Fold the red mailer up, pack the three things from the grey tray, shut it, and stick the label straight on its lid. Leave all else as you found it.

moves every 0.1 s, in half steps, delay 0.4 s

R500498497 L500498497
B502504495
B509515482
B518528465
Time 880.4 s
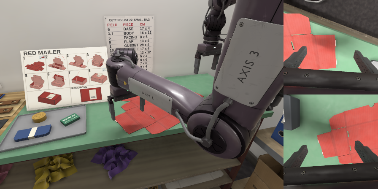C529 R577563425500600500411500454110e643465408 L486587369500600500411500454110e533540298

B525538452
B529544445
B529544445
B525538452
B518528465
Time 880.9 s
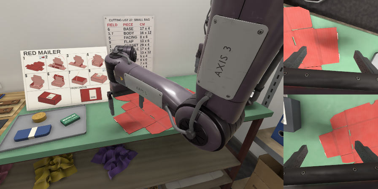C529 R578563426500600500407500463110e641465404 L482586380500600500407500463110e521540305

B509514482
hold
L509496495
hold
hold
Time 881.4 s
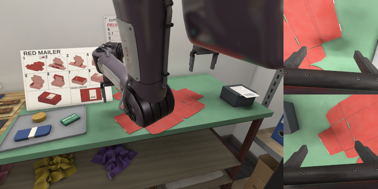C529 R576563430500600500403500478110e637465397 L473587399500600500403500477110e503540318

hold
hold
hold
hold
hold
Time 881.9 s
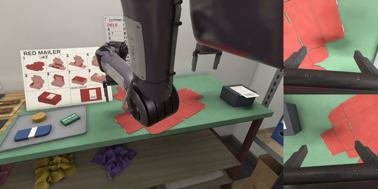C529 R577563429500600500403500477110e637465397 L475587398500600500403500477110e503540318

hold
R497500497
R492502497500496500500
R486506494500490503500
R478510488503486506500
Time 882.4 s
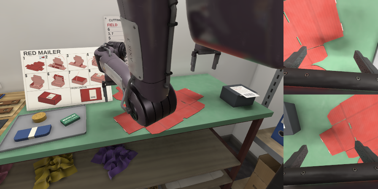C529 R577563429500600500403500477110e637465397 L475587398500600500403500477110e503540318

R500498497500500500500
hold
hold
hold
hold
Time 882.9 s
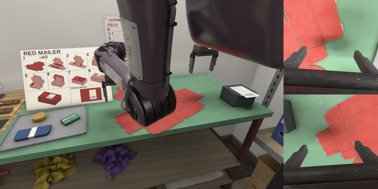C529 R575565429499600500404499473110e636466398 L475587398500600500403500477110e503540318

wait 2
L500498500500498500500
L500496503501496501500
L498494507503492503500e483502494
L497494508503490503500e478504488
L500494508506488503500e476504487
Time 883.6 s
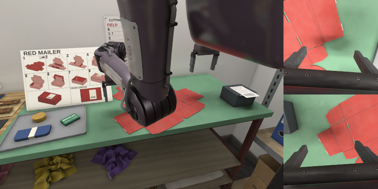C529 R575564429499600499403499474110e636466398 L475587398500600500403500477110e503540318

L501494510507486504500e475502485
L500494511507486504500e471502484
L501496510508486506500e468502481
L504498507508484506500e469502479
L504498504511484506500e469500479
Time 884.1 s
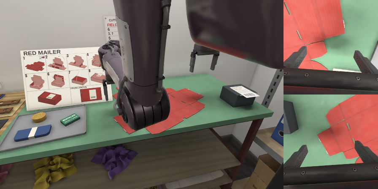C529 R575564429499600499403499474110e636466398 L475586401497600503405498468110e499541315

L506502497511484506500
L507502493511484506500
L507504490510486507500
L505504487508488506500e468498484
L505506485507490504500e472496488
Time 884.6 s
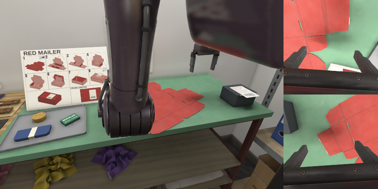C529 R575564429499600499403499474110e636466398 L476585404490599511412496453110e490542307

L505506482507490504500e479496490
L503504483507492504500e483496491
L503502486503494503500
L500502492501496501500
L499500496
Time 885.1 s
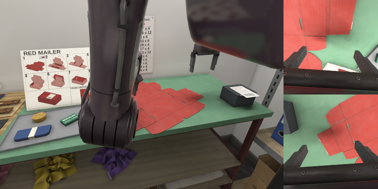C529 R575564429499600499403499474110e636466398 L477587401484597517417496444110e484541303

hold
hold
hold
hold
L500498497
L500498494
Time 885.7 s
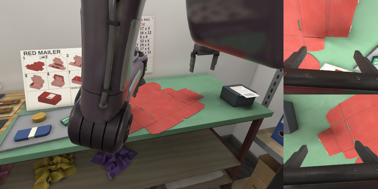C529 R575564429499600499403499474110e636466398 L478587399481597518419496441110e481540300

hold
L500498497
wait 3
R497500497501498501500
R490502496501494501500
R483504494503488503500
R473508492504482504500e490516504
R463510491504476507500e490526504
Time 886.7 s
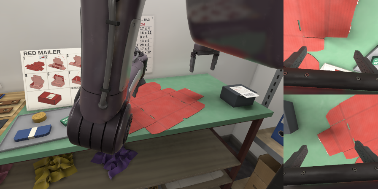C529 R575564429499600500404499474110e636466398 L478587398481597518419496441110e481540300

R455512488505472509500e486528505
R448512486508468509500e483530505
R441514484510464510500e484532504
R434514483510460513500e487538501
R427512478514458514500e486542500
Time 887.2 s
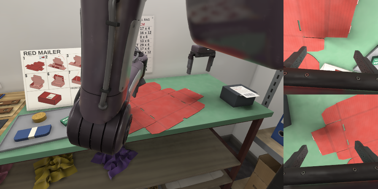C529 R570566428495600502408496461110e635469398 L478587398481597518419496441110e481541300

R423510477517456515500e484546498
R419508475518454516500e482552495
R414504474519452517500e482554492
R414500474522454518500e483558488
R416494472525456515500e482564484
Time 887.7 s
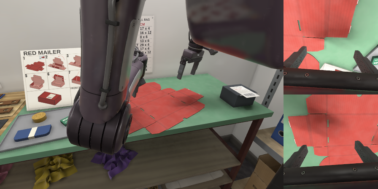C529 R551570423481598508431493428110e631481399 L478587398481597518419496441110e481540300

R419490475528458515500e482566478
R421486478529460516500e484566474
R431482483531464512500e485566470
R441480487534468509500e485566464
R452478493534472506500e487566457
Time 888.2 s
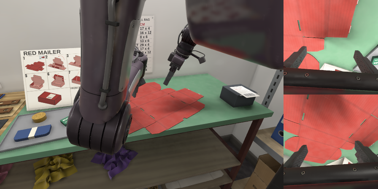C529 R527571417462591515469503405110e626497395 L478587398481597518419496441110e481540300

R463480499532478502500e487566452
R476482504531482498500e489564447
R490486510530484494500e490560443
R501490513527488491500e490556440
R512492513526490486500e489550439
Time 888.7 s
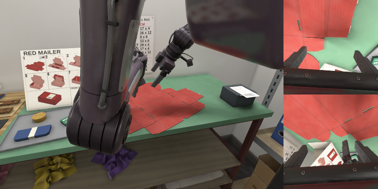C529 R510566414448581527498530405110e622515384 L478587398482597518419496441110e481540300

R525496512522492482500e489546439
R532500511516494479500e486542436
R541504508513494476500e485536435
R548508504509494475500e486532436
R554514498503494475500e486528439
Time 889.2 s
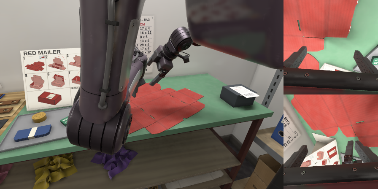C529 R509563417450577539512551415110e620528371 L478587398482597518419496441110e481540300

R558516492499494473500e484522440
R561520486494494473500e484518443
R564522480491494476500e484514446
R564524475488492476500e487512449
R563524470485490478500e487508452
